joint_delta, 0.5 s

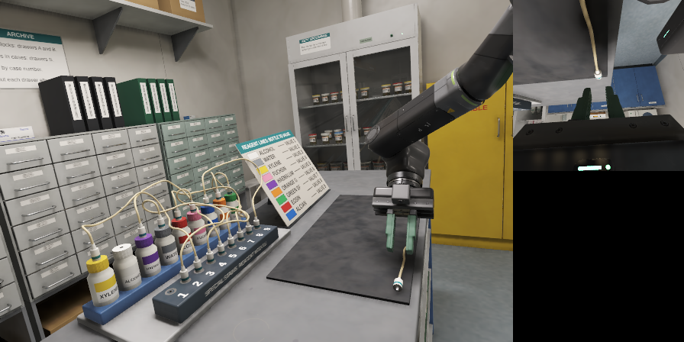R joints 28 27 92 41 89 50, 412 -76 70, 0 74 -67, -100 -1 0, 23. Torso joints 339. Base. Camera 331 519 356, 53 -82 -19, -85 -52 -13

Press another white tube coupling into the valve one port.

R455513537514444491500 B500500500
